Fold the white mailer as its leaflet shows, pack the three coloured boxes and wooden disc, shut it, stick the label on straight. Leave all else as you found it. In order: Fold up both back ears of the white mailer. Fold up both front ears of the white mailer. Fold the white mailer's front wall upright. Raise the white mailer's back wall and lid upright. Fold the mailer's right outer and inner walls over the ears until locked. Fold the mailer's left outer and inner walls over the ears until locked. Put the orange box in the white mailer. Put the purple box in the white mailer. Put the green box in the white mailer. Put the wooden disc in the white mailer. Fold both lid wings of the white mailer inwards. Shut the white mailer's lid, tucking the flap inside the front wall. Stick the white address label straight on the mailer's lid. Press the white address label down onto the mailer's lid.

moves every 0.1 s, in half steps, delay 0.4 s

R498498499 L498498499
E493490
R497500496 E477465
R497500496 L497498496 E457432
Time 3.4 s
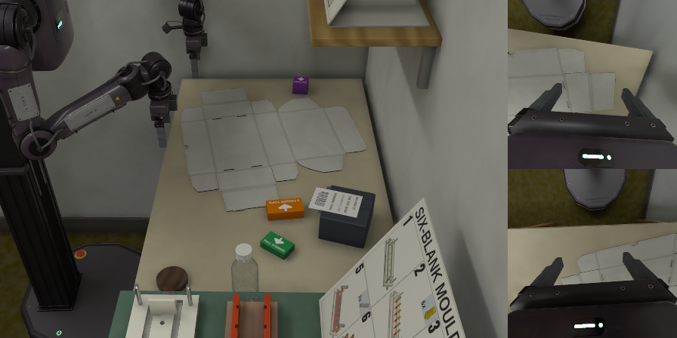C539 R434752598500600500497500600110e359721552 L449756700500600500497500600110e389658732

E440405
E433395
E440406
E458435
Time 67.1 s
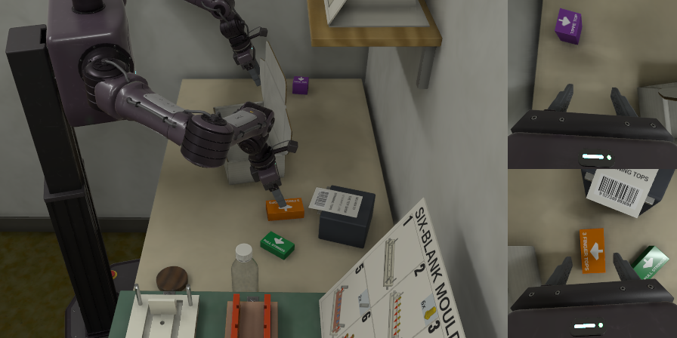C539 R517777558533594505513500401075e475677489 L510772709544590497496498400069e409679718

L583504541501510485500
L549500522
L513498505501500496500
L497496497501500498500
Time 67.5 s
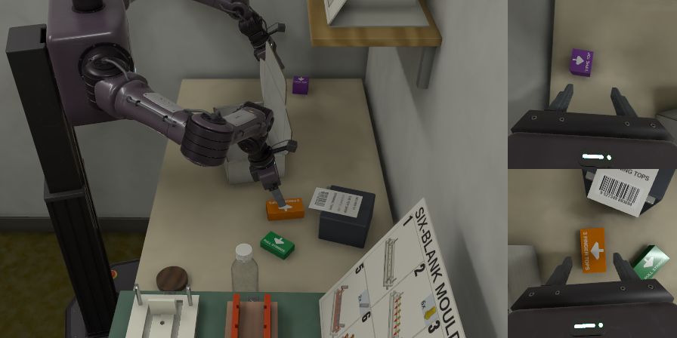C539 R516777558533594504513500401075e475677489 L528773718552585493488499401069e423683712

L494498498
hold
hold
hold
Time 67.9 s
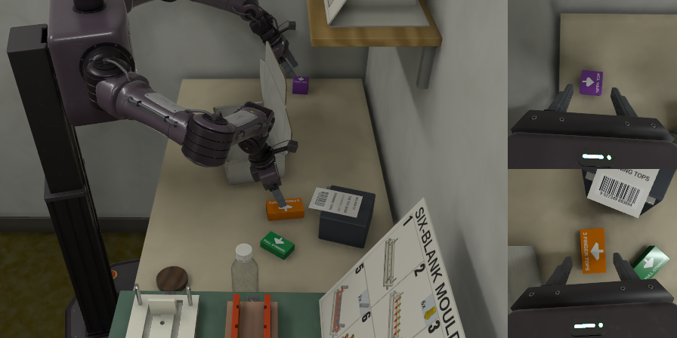C539 R516777558533594504513500401075e475677489 L535773722555583492486500401069e428684709

R500500500
L497500497
hold
R498500499
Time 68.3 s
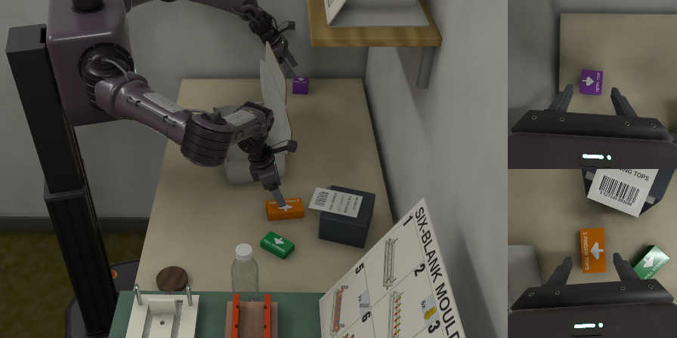C539 R517777558533594504513500401075e475677489 L535774722555583492486500401069e428685709

L498498499
hold
R500512500500502500497 L503510499500500500497
R507536498 L511530498
R511552498501502498500 L520546497
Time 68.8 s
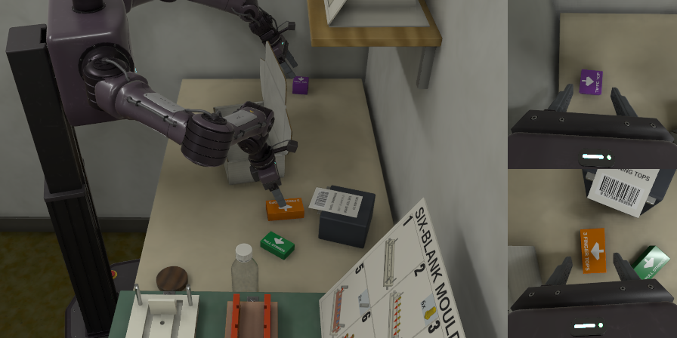C539 R517777558533594504513500401075e475677490 L535774722555583492486500401069e428685709

R511556498501504498500 L525552496
R509548499 L518542496501500498497
R505530498501502498497 L508526496
R498512499501500498500 L498510499503500499497
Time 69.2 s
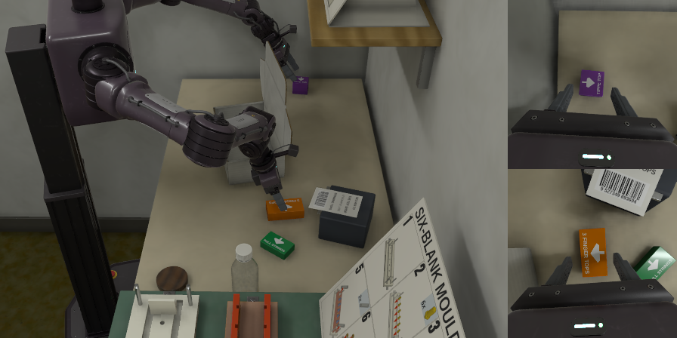C539 R519785558534594504511500401073e477680492 L538781722555583492486499401066e434689705

R496502499500500500497
L494498498500500500497
R498500499500500500497
R500500500 L497498497500500500497
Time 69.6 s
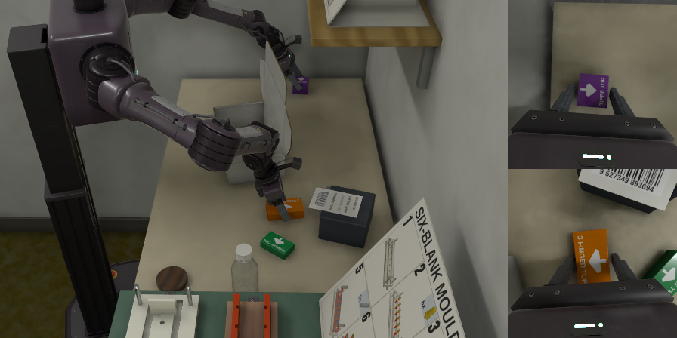C539 R520791558534594503510500401066e478684494 L541787721555583492485500401060e439694698

R498500499500500500497
R498498499 L496496499500500500497
R496498499500500500497
L497496497500500500497
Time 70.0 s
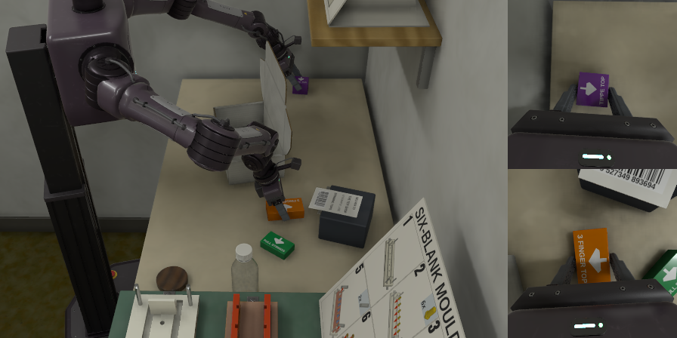C539 R520792558534594503510500401063e478684494 L541787721555583492485500401054e439694698

R499498497500500500497
L497496497500500500497
R498494499501500498497
R490460505
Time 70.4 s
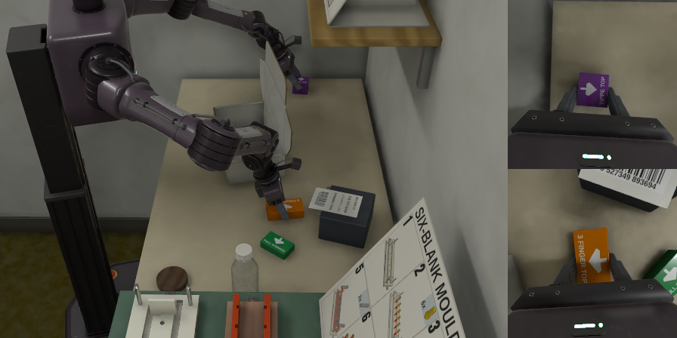C539 R520792558534594503510500401055e478684494 L541787721555583492485500401050e439694698

R478422509500498500497e498466489 L494496498501500498497
R464406519
R451412529500498500500 L494498498500500500500
R447424547500498500500
